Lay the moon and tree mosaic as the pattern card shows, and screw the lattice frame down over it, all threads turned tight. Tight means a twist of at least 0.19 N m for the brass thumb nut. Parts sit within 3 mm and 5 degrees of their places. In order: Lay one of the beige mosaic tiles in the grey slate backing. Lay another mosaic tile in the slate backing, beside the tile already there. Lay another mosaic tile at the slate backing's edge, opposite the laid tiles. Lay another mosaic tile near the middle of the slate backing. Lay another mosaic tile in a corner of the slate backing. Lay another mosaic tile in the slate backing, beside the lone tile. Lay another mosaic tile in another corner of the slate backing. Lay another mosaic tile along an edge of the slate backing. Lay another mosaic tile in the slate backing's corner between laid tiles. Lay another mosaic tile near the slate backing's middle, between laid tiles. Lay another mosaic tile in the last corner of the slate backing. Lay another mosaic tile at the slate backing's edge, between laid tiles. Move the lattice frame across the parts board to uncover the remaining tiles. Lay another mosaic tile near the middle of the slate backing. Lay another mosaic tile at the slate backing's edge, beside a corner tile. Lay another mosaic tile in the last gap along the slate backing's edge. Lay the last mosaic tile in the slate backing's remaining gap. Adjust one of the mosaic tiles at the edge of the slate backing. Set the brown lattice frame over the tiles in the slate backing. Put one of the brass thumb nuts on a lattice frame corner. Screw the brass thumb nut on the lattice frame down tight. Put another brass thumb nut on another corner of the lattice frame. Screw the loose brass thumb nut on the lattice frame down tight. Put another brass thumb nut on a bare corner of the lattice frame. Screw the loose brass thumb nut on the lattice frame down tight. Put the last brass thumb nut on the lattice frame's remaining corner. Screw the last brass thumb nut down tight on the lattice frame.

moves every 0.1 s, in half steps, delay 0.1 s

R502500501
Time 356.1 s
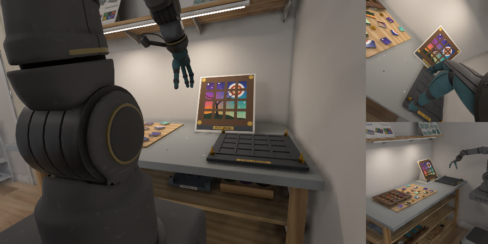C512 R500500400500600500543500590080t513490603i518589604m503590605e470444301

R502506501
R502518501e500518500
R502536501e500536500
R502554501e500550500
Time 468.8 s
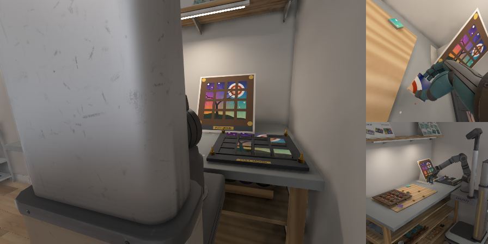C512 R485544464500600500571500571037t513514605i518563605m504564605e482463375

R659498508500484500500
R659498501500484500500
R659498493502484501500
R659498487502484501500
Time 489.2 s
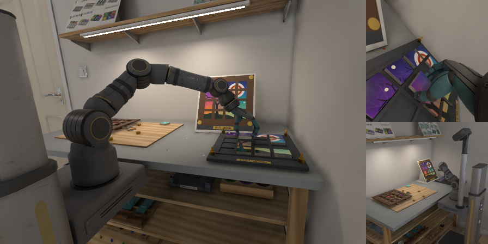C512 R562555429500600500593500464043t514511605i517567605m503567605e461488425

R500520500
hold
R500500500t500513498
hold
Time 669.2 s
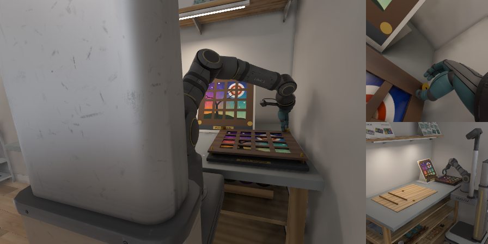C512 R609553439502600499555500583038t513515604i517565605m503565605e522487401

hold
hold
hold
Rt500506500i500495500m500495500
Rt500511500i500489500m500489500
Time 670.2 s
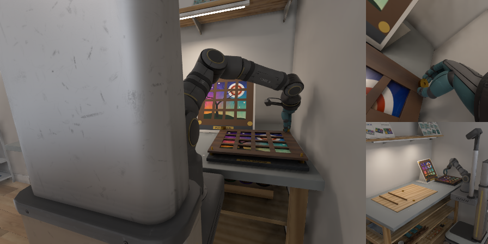C512 R609553438500600500555500583020t513524604i518556605m503556605e522487400

hold
R499500502500520500500t503526489i499482494m500492497e482502512
R499500502500554500500
R499500502500586500500
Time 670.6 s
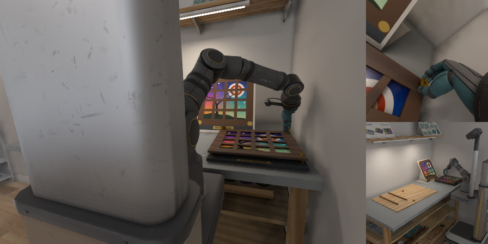C512 R609553438500600500565500576017t511525604i519555605m503555604e520487402

R502500501500604500500t505526489i498483494e428538559
R502500501500610500500t506525490i498484494
R504500501501610498500
R504500501501610498500t505523491m500493498e470604556
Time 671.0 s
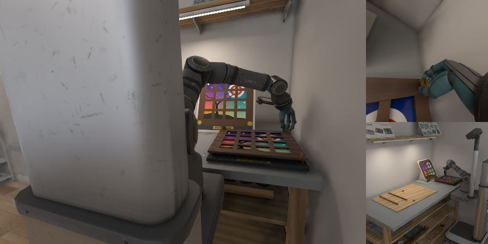C512 R609553438499600500595501531017t511525604i519555605m503555604e509496413

R504500499501610498500t505523491i498485495
R504500499498610499500m500494498
R504500499498610499500t505522491
R503500497498592499500t504522492i499486495m501495498
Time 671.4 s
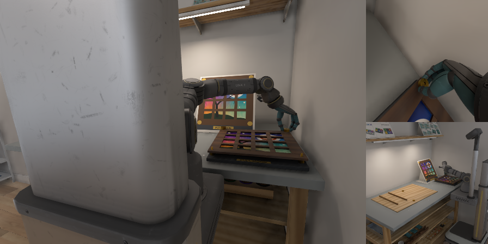C512 R609553439499600501594501466017t512525604i517555605m503554604e512511417

R503500497499556498500
R501500496t504521492
hold
hold
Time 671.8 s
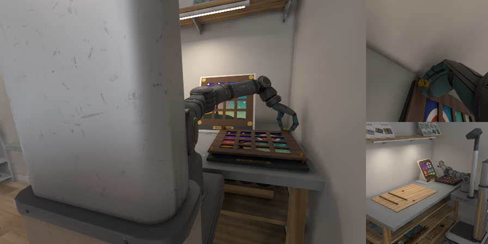C512 R609553439501600500579500438017t512525604i517555605m503554604e518514416

R501500496500496500500t503517495i500490497m500496499
R501500496500490500500t501506498i500496499m500499499
R501500496500480500500t500499500i500501500m500501500
R501500498500466500500m500502500e468490510
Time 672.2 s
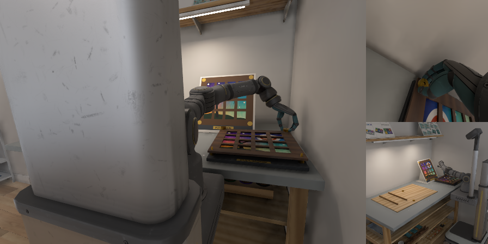C512 R609553438501600500581500441019t513523604i518555605m503554604e516513416

R498498499500436500500t499499500i499502500m500502500
R496498501500406500500t499499500i500503500m500503500e443450505
R496500499500386500500t499494500i500506500m500506500
R497500497498380499500t500493500i500508500m500507500
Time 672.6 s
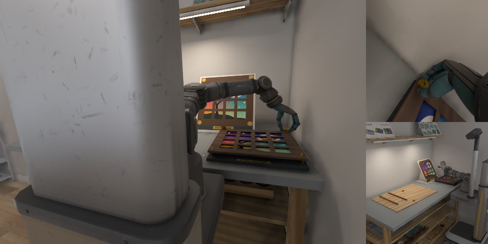C512 R609553438499600501599501488026t512520604i517559605m503558604e507506417

R497502497498378499500i500505500m500505500
R499500498498378499500t501498500i500501500m500502501
R500498500501376498500e576430425
R504496501502382499500
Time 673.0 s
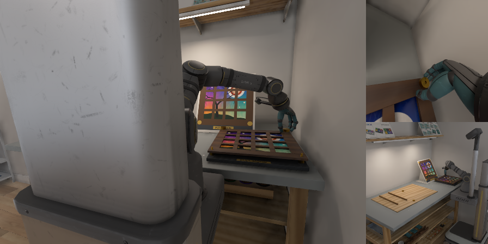C512 R608553438499600499587501550035t513516604i517564605m503563605e515488406

R504494501502416499500
hold
hold
hold
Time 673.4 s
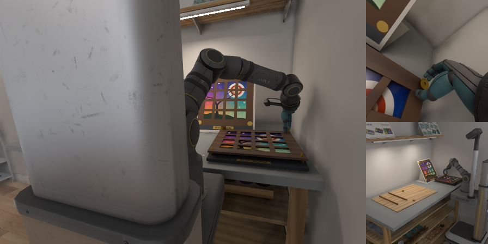C512 R609553438500600500556500583035t513515604i517563605m503563605e522487400

hold
Rt500503500i501498500m500497500
R500500500t500508500i501493500m500491500
Rt500506500m500494500
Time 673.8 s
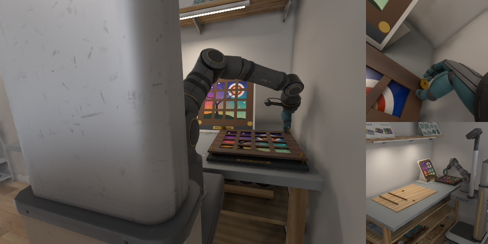C512 R609553438500600500555500583026t513520604i518559605m503558606e522487400

Rt500508499i500496500m500498499
Rt501517496i499490498m500495498
Rt502523492i499486496m501492497
R500500500500504500500t501517494i499489497m501494498
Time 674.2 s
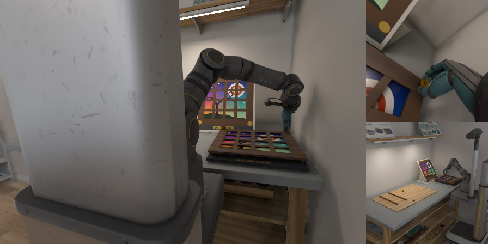C512 R609553438500600500555500583018t513525604i518556605m503556605e522487400

R502500501500522500500t502518494i499488496m500493498
R501498502500544500500t502518494i499487496m500493498
R501500502500560500500
R502500501500564500500t503520493
